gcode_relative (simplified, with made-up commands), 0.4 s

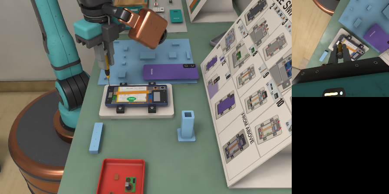R 362 -208 977, 0 1 -100, 36 93 1, 15. Camera 679 -702 1364, -30 69 -66, 93 37 -3

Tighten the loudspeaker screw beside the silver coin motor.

G91 G1 X-0.9 Y-1.5 Z-0.1 A0.1 B-0.1 C-46.2 S0.0
